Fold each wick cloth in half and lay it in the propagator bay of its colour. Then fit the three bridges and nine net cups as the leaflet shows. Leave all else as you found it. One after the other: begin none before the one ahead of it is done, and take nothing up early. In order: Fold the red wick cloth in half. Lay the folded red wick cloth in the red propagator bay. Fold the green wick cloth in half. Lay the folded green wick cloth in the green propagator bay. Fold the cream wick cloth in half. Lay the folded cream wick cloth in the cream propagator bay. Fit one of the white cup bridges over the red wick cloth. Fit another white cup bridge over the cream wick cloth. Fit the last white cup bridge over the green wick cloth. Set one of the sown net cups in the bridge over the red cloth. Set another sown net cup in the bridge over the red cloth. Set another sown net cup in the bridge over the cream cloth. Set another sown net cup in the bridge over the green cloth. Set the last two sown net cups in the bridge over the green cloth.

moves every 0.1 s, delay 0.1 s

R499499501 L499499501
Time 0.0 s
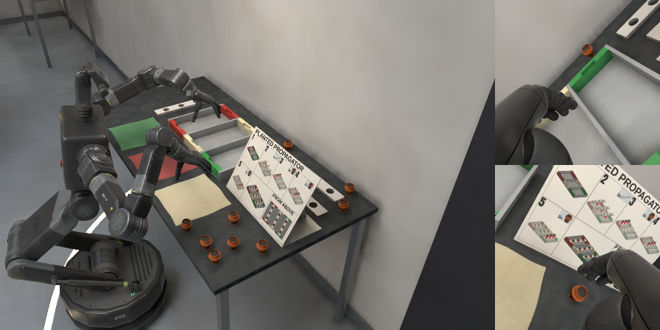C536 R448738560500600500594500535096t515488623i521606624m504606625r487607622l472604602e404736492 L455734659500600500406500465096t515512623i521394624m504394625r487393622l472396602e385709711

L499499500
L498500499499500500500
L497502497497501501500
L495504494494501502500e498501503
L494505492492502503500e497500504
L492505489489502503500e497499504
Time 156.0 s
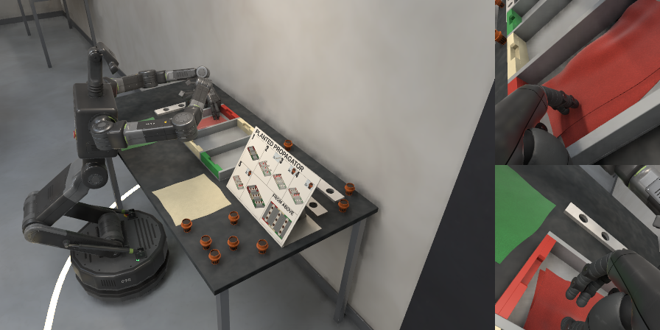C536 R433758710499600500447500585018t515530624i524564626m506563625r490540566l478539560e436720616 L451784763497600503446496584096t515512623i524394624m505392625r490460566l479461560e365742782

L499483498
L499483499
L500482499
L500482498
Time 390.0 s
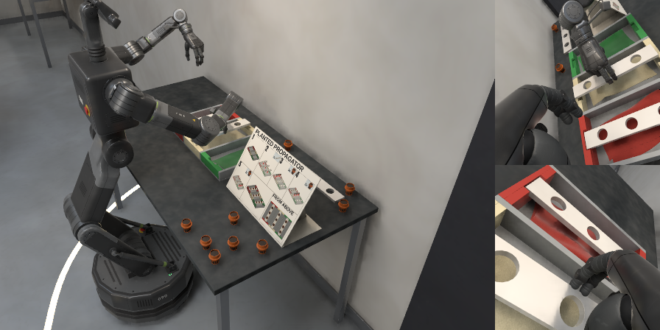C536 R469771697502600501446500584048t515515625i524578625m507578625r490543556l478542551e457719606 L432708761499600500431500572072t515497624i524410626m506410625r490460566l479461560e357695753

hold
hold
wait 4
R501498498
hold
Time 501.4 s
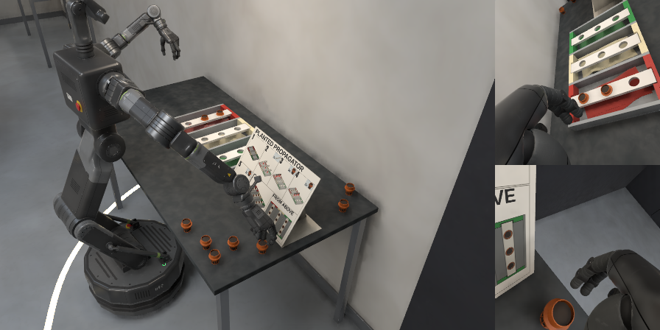C536 R513773513500600500579500439052t515513625i523580626m506580625r490541566l478540559e435673533 L400708780499600500422500562072t515497624i524410626m506410625r490460566l479461560e326694762

R500512501
R500510501500500501500
R500507501
hold
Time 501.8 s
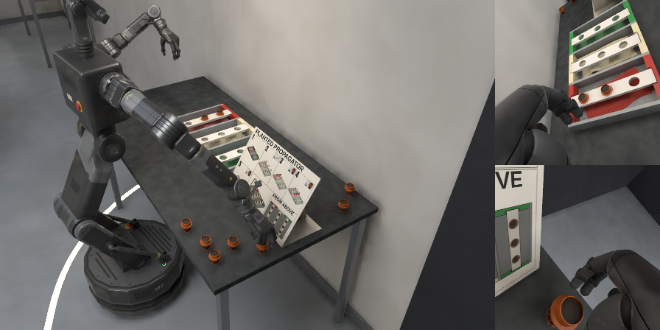C536 R514778513500600500579500439052t515513625i523580626m506580625r490541566l478540559e438675536 L400708780499600500422500562072t515497624i524410626m506410625r490460566l479461560e326694762

hold
hold
Rt500503500i500497500m500497500
R499499500t500505500i500495500m500495500
Rt500505500
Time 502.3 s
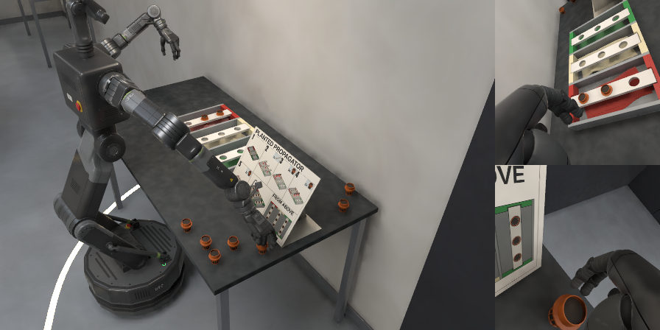C536 R514779513499600500579501439051t515513625i523580626m506580625r490541566l478540559e438676536 L400708780499600500422500562072t515497624i524410626m506410625r490460566l479461560e326694762

Rt500505500i500495500m500495500
Rt500504500i500494500m500495500
Rt500504500m500495500
Rt500504500i500494500m500495500
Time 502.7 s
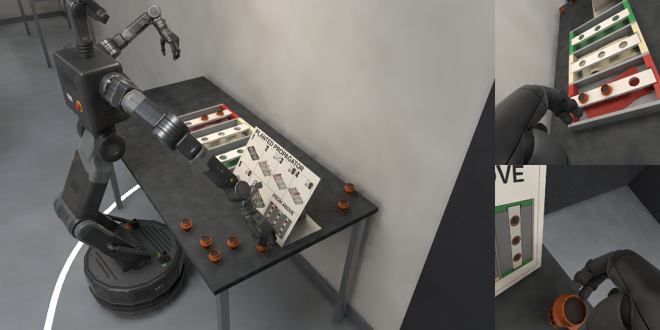C536 R514779513499600500579501439039t515519625i523573626m506573625r490541566l478540559e438676536 L400708780499600500422500562072t515497624i524410626m506410625r490460566l479461560e326694762

Rt500505500i500494500m501495500
Rt500505500i500494500m501495500
Rt499500500i500494500m501500500
Rt500503499i500498499m500499499
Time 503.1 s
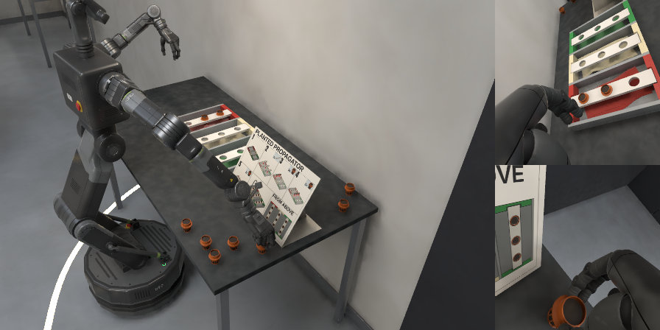C536 R514779513499600500579500439030t516522625i523567626m507569626r490541566l478540559e438676536 L400708780499600500422500562072t515497624i524410626m506410625r490460566l479461560e326694762

Rt500508499i500497499m499497499r500500499l501500499
Rt501511498m499496499r500500497l501500497
Rt501506499m500498500
Rt501506499m500498499r500500497
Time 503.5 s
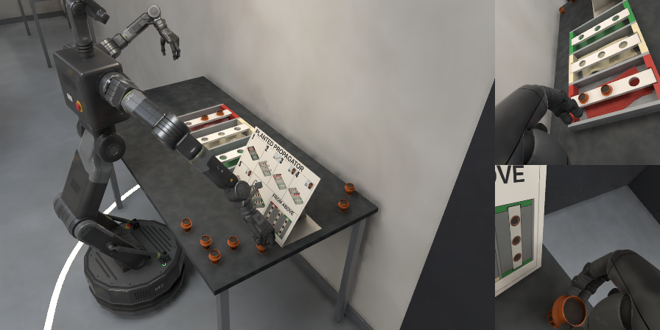C536 R514779513499600500579501439028t515524625i524566626m506568625r490541565l479540558e438676536 L400708780499600500422500562072t515497624i524410626m506410625r490460566l479461560e326694762

Ri499496499r500500497l500500498
Rl500500498
Rt501507499r500500497
Rr500501498l500501498
hold
R499494501i500495499r499501498
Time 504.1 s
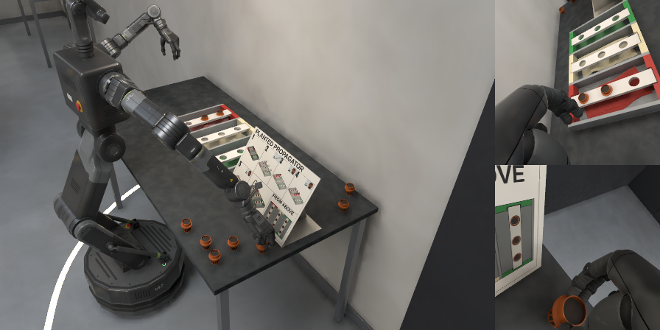C536 R514779513499600500579501439028t515524625i524566626m506568625r490541560l479540554e438676536 L400708780499600500422500562072t515497624i524410626m506410625r490460566l479461560e326694762

R499486501l500501499
R499475500r499501499
R498465501m500497499r500501499
R494463506500499499500
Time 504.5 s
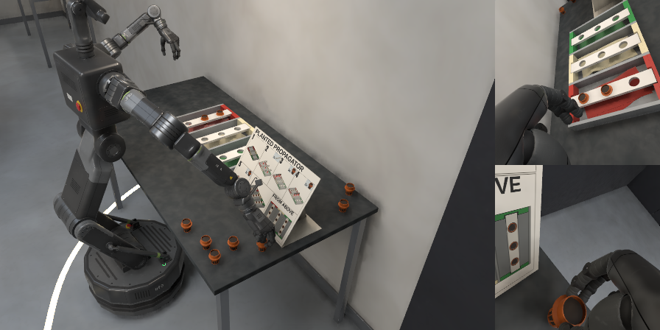C536 R514775513499600500579500439028t515524625i524566626m506568625r490542558l478541553e436674534 L400708780499600500422500562072t515497624i524410626m506410625r490460566l479461560e326694762

R488469516e475486483
R482479527501497500500
R477489536501497500500t502509498
R473496540500496500500i499495498r500501499l500500499
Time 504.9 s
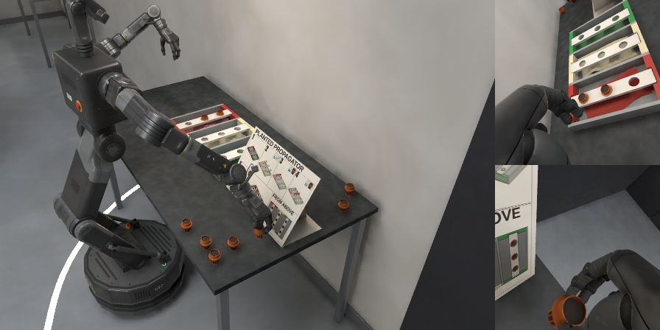C536 R510763518500600500580500440028t515524625i524566626m506567625r490542557l478541552e427668528 L399708780499600500422500562072t515497624i524410626m506410625r490460566l479461560e326694762

R472497542500497500500
R472497541500497500500
R472497542501496500500
R472497542501496501500
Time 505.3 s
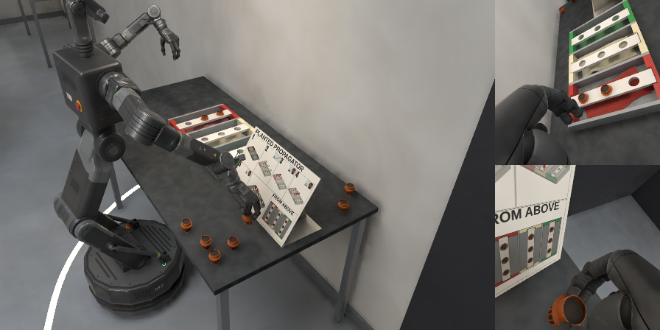C536 R499762534501600500583499444027t516524624i524566625m506567625r490543557l478541551e421665525 L399708780499600500422500562072t515497624i524410626m506410625r490460566l479461560e326694762

R472497541500497501500
R471497542500497500500e496502498
R471497542500496500500e498504499
R472497542500496500500
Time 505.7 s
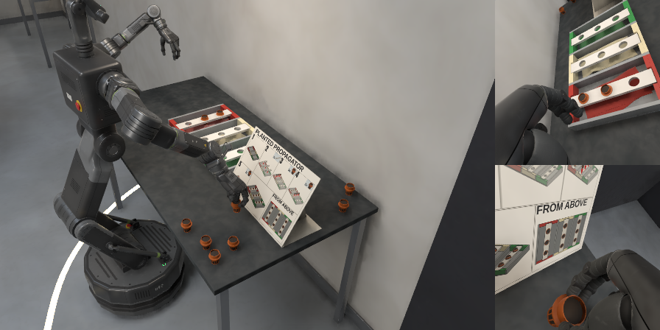C536 R489761550501600500585499448027t516524624i524566625m506567625r490543557l478541551e419664524 L400708780499600500422500562072t515497624i524410626m506410625r490460566l479461560e326694762

R472497542500496501500
R472497542500496501500
R473497542501497500500
R474497543501497500500
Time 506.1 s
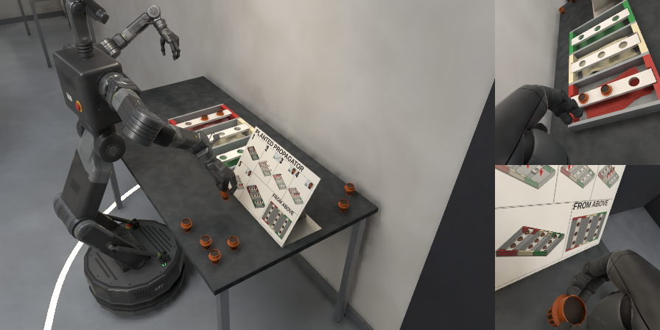C536 R478760567500600500588500452027t516524624i524566625m506567625r490543557l478541551e421665525 L399708780500600500422500562072t515497624i524410626m506410625r490460566l479461560e326694762

R475498544500497500500
R478498544500495500500
R480498546500493500500
R483497546500492501500
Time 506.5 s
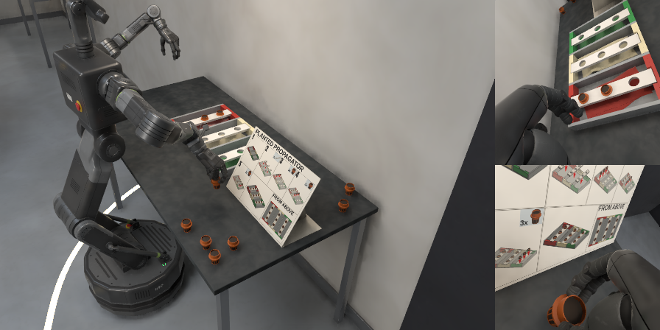C536 R468759584501600500590499457027t516524624i524566625m506567625r490543557l478541551e429670529 L399708780500600500422500562072t515497624i524410626m506410625r490460566l479461560e326694762

R484497547500491501500
R486497547500491500500
R488498548500490500500
R489498548500490500500e532518538
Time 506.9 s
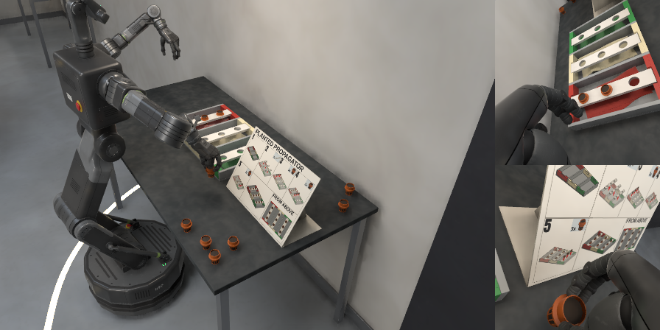C536 R462758602500600500595500467027t516524624i524566625m506567625r490543557l478541551e441677539 L400708780499600500422500562072t515497624i524410626m506410625r490460566l479461560e326694762

R489498548500490500500
R490497548500490500500
R489498549500490500500
R489498548500491500500
